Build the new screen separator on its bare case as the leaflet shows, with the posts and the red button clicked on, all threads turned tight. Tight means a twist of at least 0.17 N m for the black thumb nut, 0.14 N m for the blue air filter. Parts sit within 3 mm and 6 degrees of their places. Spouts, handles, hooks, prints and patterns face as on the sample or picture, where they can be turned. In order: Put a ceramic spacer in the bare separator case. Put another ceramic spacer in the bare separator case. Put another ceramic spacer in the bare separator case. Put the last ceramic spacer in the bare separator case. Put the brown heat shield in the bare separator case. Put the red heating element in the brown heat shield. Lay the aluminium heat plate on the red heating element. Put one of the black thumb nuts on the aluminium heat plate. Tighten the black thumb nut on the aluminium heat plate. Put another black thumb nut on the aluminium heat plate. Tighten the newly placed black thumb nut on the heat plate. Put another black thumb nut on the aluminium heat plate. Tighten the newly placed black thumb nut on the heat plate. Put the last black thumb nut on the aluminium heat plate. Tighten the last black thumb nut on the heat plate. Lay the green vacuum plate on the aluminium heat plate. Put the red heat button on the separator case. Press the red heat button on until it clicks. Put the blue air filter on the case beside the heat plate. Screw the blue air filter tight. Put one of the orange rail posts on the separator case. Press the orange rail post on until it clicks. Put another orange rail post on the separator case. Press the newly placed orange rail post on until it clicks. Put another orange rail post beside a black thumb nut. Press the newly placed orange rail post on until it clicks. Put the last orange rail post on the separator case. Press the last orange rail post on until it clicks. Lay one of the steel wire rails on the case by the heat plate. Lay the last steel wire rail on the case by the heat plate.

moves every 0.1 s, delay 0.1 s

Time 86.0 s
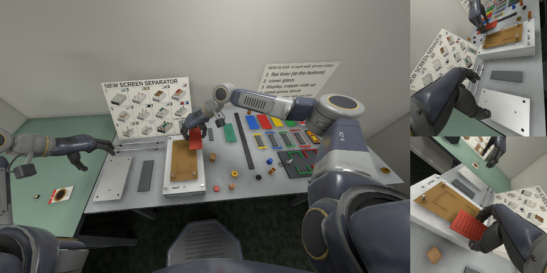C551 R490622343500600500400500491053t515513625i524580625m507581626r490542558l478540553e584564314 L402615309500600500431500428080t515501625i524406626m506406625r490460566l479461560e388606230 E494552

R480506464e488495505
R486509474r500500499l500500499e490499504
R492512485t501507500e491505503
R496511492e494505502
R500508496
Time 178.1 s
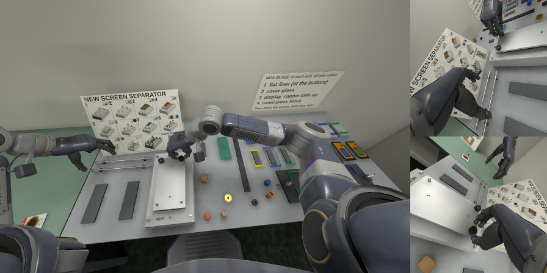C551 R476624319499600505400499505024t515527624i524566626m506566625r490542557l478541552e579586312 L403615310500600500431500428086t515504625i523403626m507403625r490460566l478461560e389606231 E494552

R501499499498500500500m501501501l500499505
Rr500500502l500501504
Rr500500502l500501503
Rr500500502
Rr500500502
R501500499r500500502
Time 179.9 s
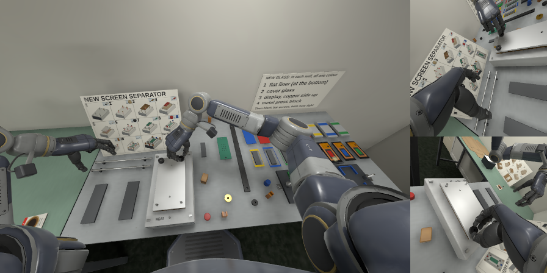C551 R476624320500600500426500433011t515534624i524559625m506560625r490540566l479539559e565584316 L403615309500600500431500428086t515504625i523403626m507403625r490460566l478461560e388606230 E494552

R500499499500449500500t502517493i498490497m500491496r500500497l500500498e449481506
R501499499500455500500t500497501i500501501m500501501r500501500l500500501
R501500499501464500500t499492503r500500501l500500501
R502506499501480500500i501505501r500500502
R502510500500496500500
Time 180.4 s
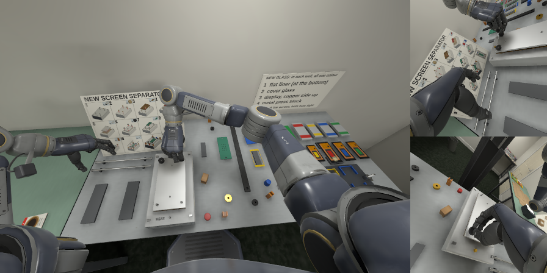C551 R476624320500600500504500400004t515538623i523557625m506557625r490540565l479539559e542576319 L403615309500600500431500428086t515504625i523403626m507403625r490460566l478461560e389606230 E494552

R502507500500514500500m500501500
R502505501501530500500e528510501
R502505501500544500500m500502501e543515499
R502505501500553500500e551519495
R502505500500556500500m500502502e553518491
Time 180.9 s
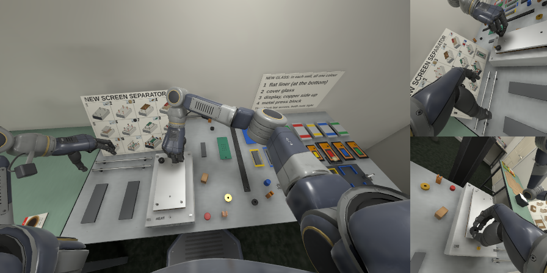C551 R476626320499600500471500404008t515535624i524559625m506558624r490540566l479539560e551580319 L403615310500600500431500428086t515504625i523403626m507403625r490460566l478461560e389606231 E494552

R502505500500556500500t501498500m500502502e550516487
R502505500499554500500m500503503e544513486
R502505500499552500500e536507487
R502505499499550500500m500504503e525512487
R502505499499548500500t500505499i499498499m500501501r500500499l500500499e512524485
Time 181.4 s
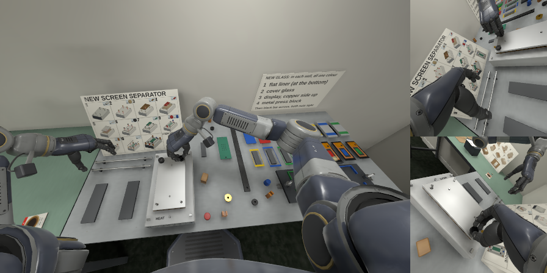C551 R476625320500600501407500464008t515535624i524559625m506558624r490540566l479539560e575586314 L403614310500600500431500428086t515504625i523403626m507403625r490460566l478461560e388606231 E494552

R503505499499547500500t501511497i499495498m500498499r500500497l500500497e502524488
R502505499500548500500t502515495i499493498m500495498
R502505499500548500500t501513495r500500497l501500497
R501505499499551500500r500500497l501501498
R501505500499554500500t502510497i499495499m500501501r500500497l501501498
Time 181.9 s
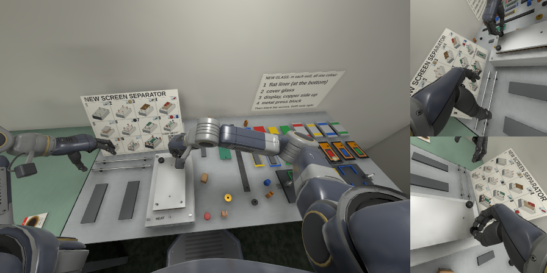C551 R476626320500600501418499557003t514538623i524558625m506554622r490540563l479539557e574596310 L403614310500600500431500428086t515504625i523403626m507403625r490460566l478461560e388606231 E494552

R501505500499556500500t502507498i499497499m500503501r500500497l500500498e448509504
R501505500500555500500t502504499i499498500m500504502r500500497l500500498e444505502
R501505499500548500500t502502499i499500500l500500498e451502499
R501504499499538500500t502501500m500503502r500501499l500501499e465477510
R501499499499523500500t502500500i500501500r499502500l500501500e481463517
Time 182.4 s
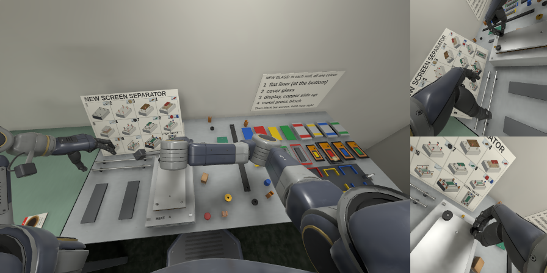C551 R476626320499600501501499600004t514538623i524557625m506555623r490540559l479540553e548599311 L403614310500600500431500428086t515504625i523403626m507403625r490460566l478461560e389606231 E494552

R502494499500507500500t502501500r499501502l500500502e493468513
R502493499500488500500e511470512
R502496499500472500500t500497501i500501501m500502501r500499504l500499504e529474511
R502499499500459500500
R502499499500450500500m500501500
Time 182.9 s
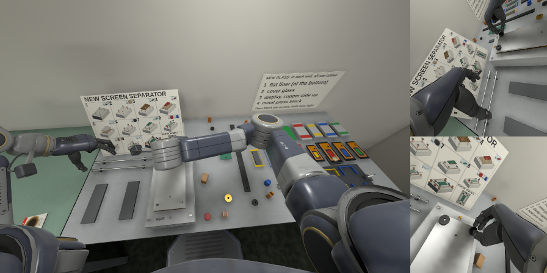C551 R476624319500600500500500600006t515538623i524558625m506558625r490541561l478540555e550582318 L403615310500600500431500428086t515504625i523403626m507403625r490460566l478461560e389606231 E494552

R502499499500447501500r500500502l500500502
R501499499500447501500r500500502
R501499499500450501500r500500502e541489491
R501499500500455501500r500500502l501500501e529470497
R500499500500458501500e516457502
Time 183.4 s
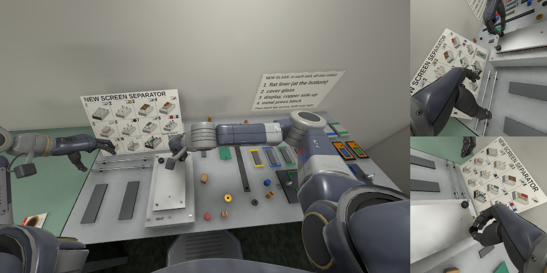C551 R476625319501600500418501557009t515535624i523559626m506559625r490540565l478540559e576578315 L403614310500600500431500428086t515504625i523403626m507403625r490460566l478461560e388606231 E494552

R500498501500462501500l501499501e508472501
R500497502500464501500
R500499500500464501500e495511501
R501500499500461501500e486512504
R501499500500459501500
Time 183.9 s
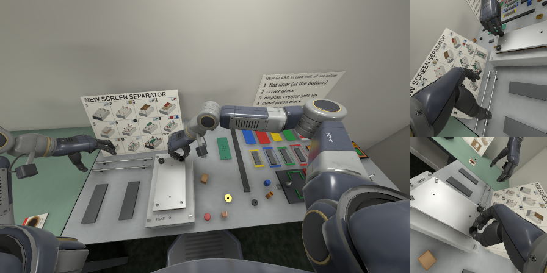C551 R476625319500600501401500489009t515535624i523559626m506559625r490540566l479539560e579569316 L403615310500600500431500428086t515504625i523403626m507403625r490460566l478461560e389607230 E494552

R500499499500455500500
R500500499500449500500e457505509
R500500499500446500500
R500499500501445500500e443492506
R500499499501449500500
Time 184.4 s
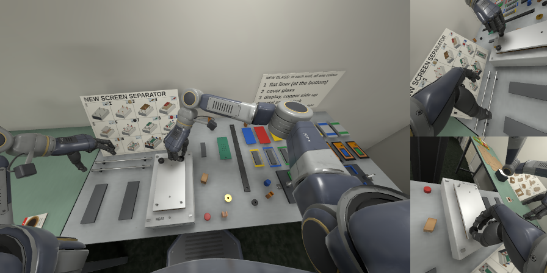C551 R476624320499600500446500416009t515535624i523559626m506559625r490540566l479539560e560573320 L403614309500600500431500428086t515504625i523403626m507403625r490460566l478461560e388606230 E494552

R501499499501457500500
R502503499501470499500
R502508500501486499500e483498498
R502509500500505500500e503502500
R502506500500523500500e521506502
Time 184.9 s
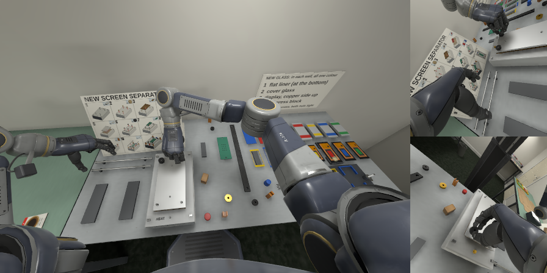C551 R476625319500600500510500401009t515535624i523559626m506559624r490540566l479539560e541570320 L403615309500600500431500428086t515504625i523403626m507403625r490460566l478461560e389606231 E494552

R502505501501537500500e536510502
R502505501501548500500m500501502e548511500
R502505501500555500500e555510496
R502505501500557500500i501501500e555507492
R502505501500555500500m501502503e550500490
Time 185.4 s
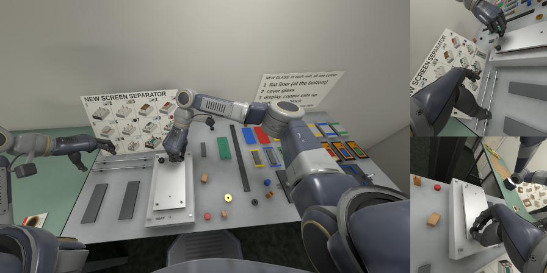C551 R476626320499600500453500412009t515535624i523558625m506558624r490540566l479539560e561574320 L403614310500600500431500428086t515504625i523403626m507403625r490460566l478461560e389606231 E494552

R502505500500551500500e540485492
R503505500500546500500i500501500e527462496
R503506500499538500500m500503503e514455498
R504506500499531500500e502463499
R504506499499528499500m500504503e496464499
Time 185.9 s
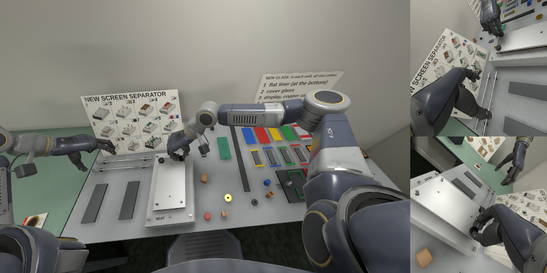C551 R476626320499600501400499491009t515534624i524559625m507557624r490540566l479539560e578561317 L403615310500600500431500428086t515504625i523403626m507403625r490460566l478461560e388606231 E494552

R504506499499528499500m500505503e489466500
R504506499499528499500
R503506498499529500500m500505504
R503506498499529500500m500506504
R503506498499531500500t499501500e486515506
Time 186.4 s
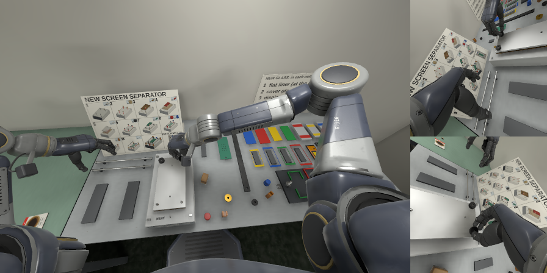C551 R476626320500600501409499542009t515534624i524559625m506557624r490540566l479539560e574548318 L403615310500600500431500428086t515504625i523403626m507403625r490460566l478461560e389607231 E494552

R503506498499540500500e473516508
R502506498499550500500m500507504e460518510
R502506498499554500500e449519508
R502506498499554500500m500508504e446519504
R502506498499548500500e452516500
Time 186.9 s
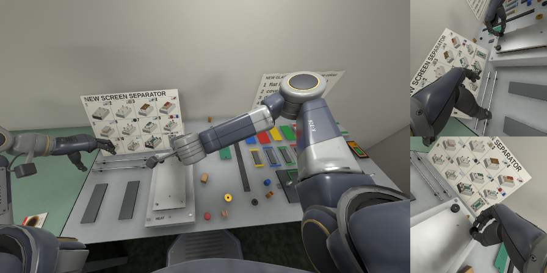C551 R476625320499600501465499594009t514535624i524559625m506557625r490540566l479539560e557554321 L403614310500600500431500428086t515504625i523403626m507403625r490460566l478461560e388606231 E494552

R502505498499538500500t501500500m500509504e464514498
R502500497499522501500e482507498
R503496497499508501500
R503496499m501507503
Rm500499499
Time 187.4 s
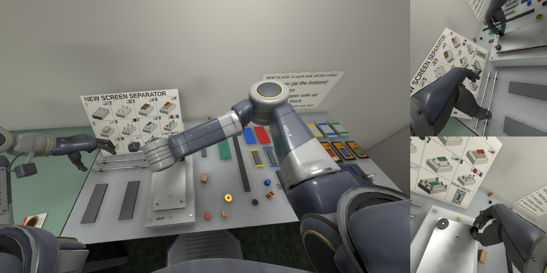C551 R476624319500600501520499598012t515535624i524559625m506564628r490540566l479539560e542559321 L403614310500600500431500428086t515504625i523403626m507403625r490460566l478461560e389606231 E494552

Rm500494497
Rm500494497
hold
hold
R501499499500485500500m500499500
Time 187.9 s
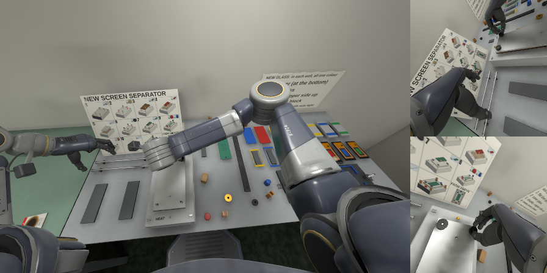C551 R476624319500600500521500598010t515535624i524559625m506560625r490540566l479539560e542559321 L403614310500600500431500428086t515504625i523403626m507403625r490460566l478461560e389606231 E494552

R501499499500469500500e530490503
R502500500500457500500
R503500499500450500500e553488498
R502499499500448501500e555488494
R501499499500449501500
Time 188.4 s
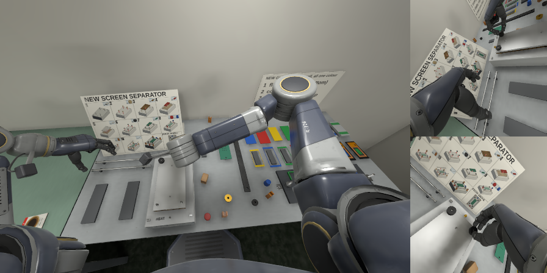C551 R476625319500600500471500596009t515535624i524559625m506559625r490540566l479539560e559555321 L403615310500600500431500428086t515504625i523403626m507403625r490460566l478461560e389607231 E494552

R501499499500457501500e532485490
R501500499500466501500e519480492
R500499500500470501500
R501499501500471500500
R502500501501472500500
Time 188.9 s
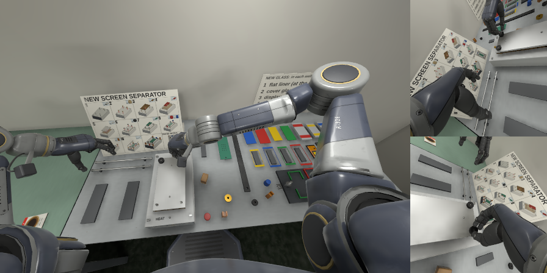C551 R476624319500600500411500545009t515535624i524559625m506559625r490540566l479539560e574546317 L403614310500600500431500428086t515504625i523403626m507403625r490460566l478461560e389606231 E494552

R501499500501472501500e509528501
R501499499500472501500e511546501
R501500499500471500500e504554501 Le499501501
R500499499500464500500e491559501
R501499499501457500500
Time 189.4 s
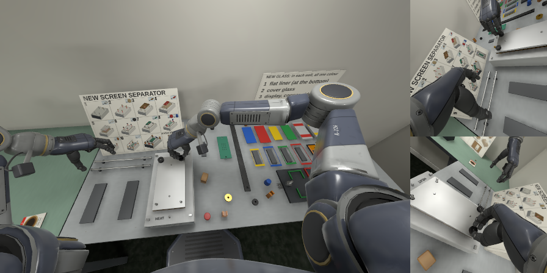C551 R476623320500600500401500488009t515535624i524559625m506559625r490540566l479539560e578561317 L403614309501600500431500428086t515504625i523403626m507403625r490460566l478461560e388606231 E494552

R501502499501452500500
R500500500501448500500
R500500499500445499500e447498508
R501500499501445499500e442486507
R501499499501450500500
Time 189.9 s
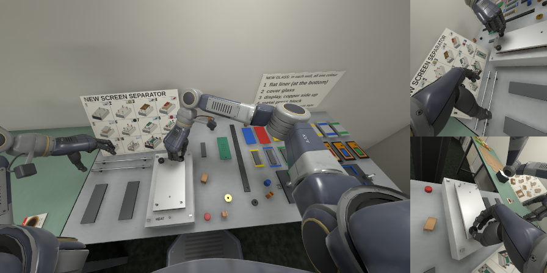C551 R476624320499600500448499414009t515535624i524559625m506559625r490540566l479539560e559574320 L403614309500600500431500428086t515504625i523403626m507403625r490460566l478461560e389606230 E494552

R501499499501458500500e455488499
R501503500501472500500
R502508500501488500500
R503509499500507499500
R502506500500524499500
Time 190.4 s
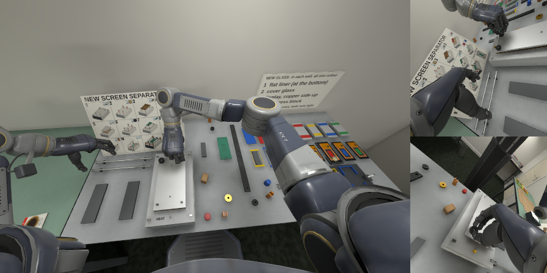C551 R476626320499600500510500400009t515535624i524559625m506558624r490540566l479539560e541570320 L403615309500600500431500428086t515504625i523403626m507403625r490460566l478461560e389606231 E494552

R502505501501539500500m500502502
R503505501501549500500m500503502
R503505501500555500500t501500500e556511495
R503505501500557499500m500503503e554505492
R503505500500554500500t501500500i500499500m500503503e547501490
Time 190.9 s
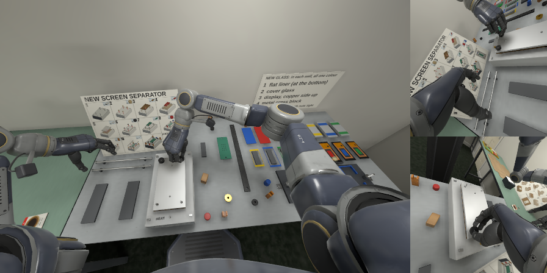C551 R476626320499600500442500419009t514535624i524560625m506558624r490540566l479539560e561575320 L403615310500600500431500428086t515504625i523403626m507403625r490460566l478461560e389606231 E494552

R503505500499549500500m500503503e537495491
R503505500499545500500e527485494
R503506500500541500500m500504504e517480497
R503506499500538500500m500505504e509486498
R503506499499537500500i499500500e503495499
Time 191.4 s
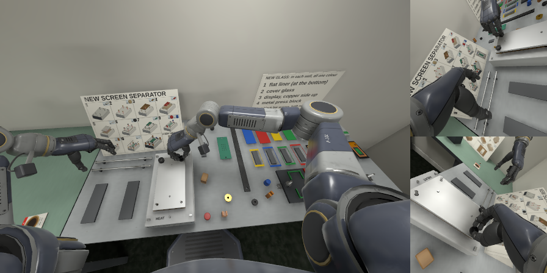C551 R476626320499600501400499493008t515535624i524559625m506557624r490540566l479539560e579569317 L403614310500600500431500428086t515504625i523403626m507403625r490460566l478461560e388606231 E494552

R503506499499537500500m501506504e497501501
R503506498499537499500m501507504e490505504
R503506498499538499500
R502506498499544500500i501500500m500507504
R502506498499551500500m500508505e458518508
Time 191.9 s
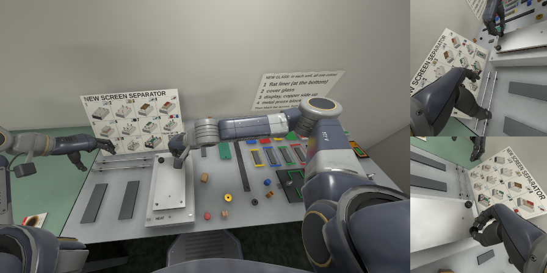C551 R476625320500600501415499552009t515535624i523559625m506557624r490540566l479539560e576569318 L403614310500600500431500428086t515504625i523403626m507403625r490460566l478461560e388606231 E494552

R502506498499554501500e447516506
R501506499499555501500e444515503
R501506498499549500500m500509505e449514499
R502505498499539500500e461508497
R502501498499524500500m501510505e477501498
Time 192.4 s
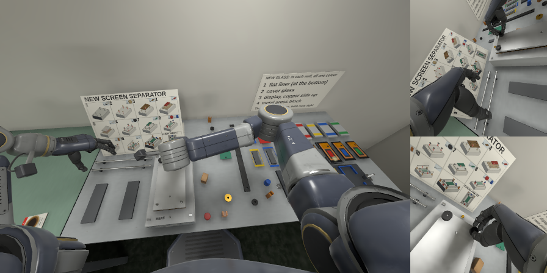C551 R476626320500600501500499600008t515535624i524559625m506557625r490540566l479539560e550577320 L403615310500600500431500428086t515504625i523403626m507403625r490460566l478461560e389606231 E494552

R502496498499508500500m501510505
R502496499499488501500m501510504
R502498499500472501500m500503500
R502499499500459501500m499494497e543487503
R501499499500450501500m499493496
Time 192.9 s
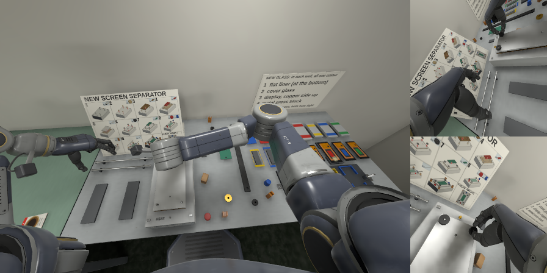C551 R476625319500600500500500600013t515535624i524559625m507567629r490540566l479539560e550575320 L403614310500600500431500428086t515504625i523403626m507403625r490460566l478461560e389606231 E494552

R502499499500447500500m500495497e558488495
R502499498500447500500
R501499499500452501500m500499500e539489490
R501499499500459501500
R501499500500463501500
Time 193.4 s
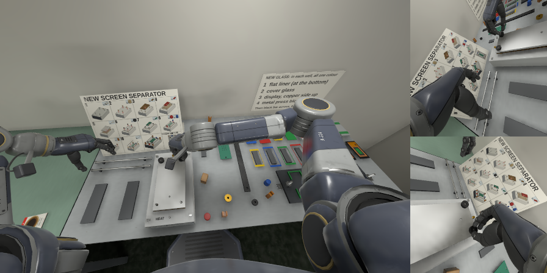C551 R476625319501600500419501559010t515535624i524559625m506560625r490540566l479539560e575568317 L403614309500600500431500428086t515504625i523403626m507403625r490460566l478461560e388606231 E494552

R501499500500464501500
R501499501500464501500
R500499500500464501500
R500499499500462501500e488513503
R500499499500459500500
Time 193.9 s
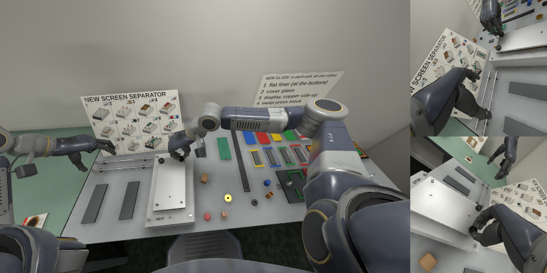C551 R477625320500600500400500501010t515535624i524559625m506559626r490540566l479539560e579569316 L403615310500600500431500428086t515504625i523403626m507403625r490460566l478461560e389607230 E494552

R500499499500457500500e472512507
R501500499500452500500
R501500499501447500500e452501509
R500500499501445500500
R500499499501446500500e443490504
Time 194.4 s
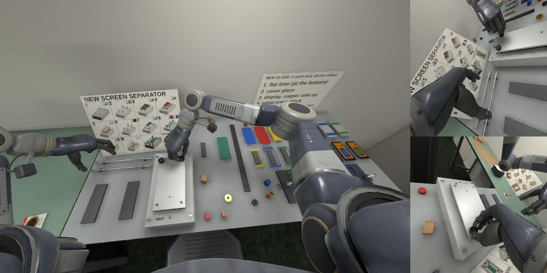C551 R476625320500600500440500420010t515535624i524559625m506559626r490540566l479539560e562573320 L403614309500600500431500428086t515504625i523403626m507403625r490460566l478461560e388606230 E494552

R501499499500453500500
R501500499500464500500
R501506499501481499500
R502510500501497499500
R502507500500515500500e513504501
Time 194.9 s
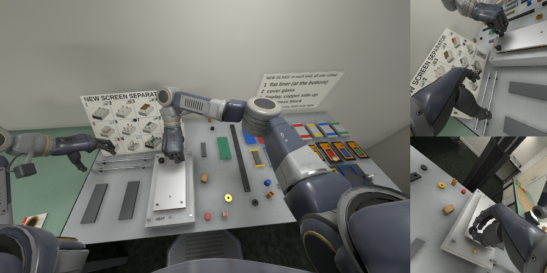C551 R476624319499600499508499400010t515535624i524559625m506559626r490540566l479539560e541571320 L403614309500600500431500428086t515504625i523403626m507403625r490460566l478461560e389606231 E494552

R502506501501532500500e532507502
R502506501501545500500e546509501
R503506501500553500500m500502502e553510498
R503506501500556499500t499500500e556509493
R503505501500556499500e550504491
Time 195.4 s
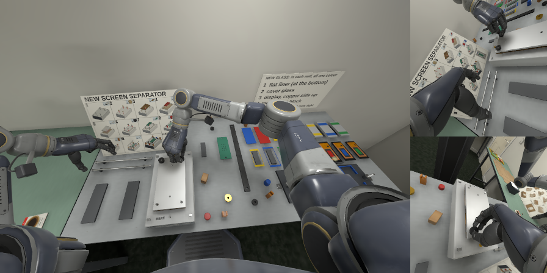C551 R476626320499600500451500413009t515534624i524559625m506558624r490540566l479539560e558574320 L403615310500600500431500428086t515504625i523403626m507403625r490460566l478461560e389606231 E494552

R503505501500552500500m501502503e543494491
R503505500500548500500m501503503e532468495
R503505500500541500500e517450499
R503506500499531500500m500503503e504445499
R503506500499525500500e492450499
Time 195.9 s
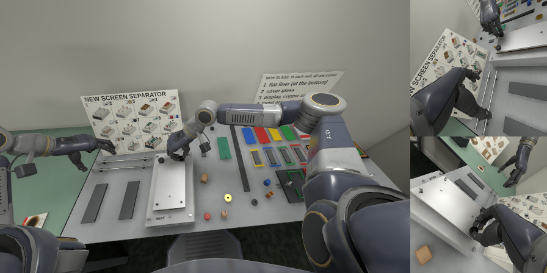C551 R476626320500600501401500486009t515534624i524559625m507558624r490540566l479539560e577562318 L403615310500600500431500428086t515504625i523403626m507403625r490460566l478461560e388606231 E494552

R504506499499524499500t500501500m500504504e487456498
R504506499499524500500m500505504e481457496
R504506498499524500500
R504506498499523499500m500506504
R504507498499523499500m500506504
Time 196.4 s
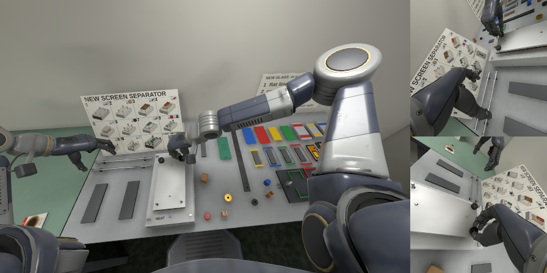C551 R476626320499600501403499526009t515534625i524559625m506557625r490540566l479539560e570537316 L403615310500600500431500428086t515504625i523403626m507403625r490460566l478461560e388606231 E494552

R504507498499524500500m500507504e495515506
R504507498499527500500e490516507
R503507498498539500500m500508504e476519509
R503507498498550500500e461521510
R502507498499555500500e449520508
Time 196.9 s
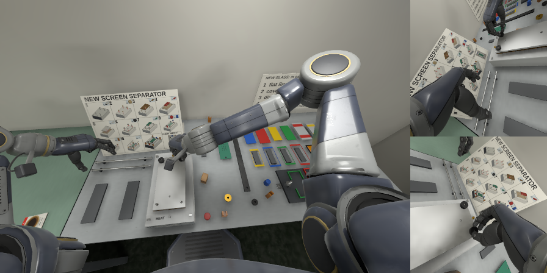C551 R476626320499600501433499574009t515535625i524559625m506557625r490540566l479539560e564543319 L403614310500600500431500428086t515504625i523403626m507403625r490460566l478461560e388606231 E494552

R502507498499554500500m500509504e447519504
R502506498498547500500t501501499e455518500
R502505497498537500500e466516498
R503500497499521500500m501509504e482506498
R503496497t500499500m501509504
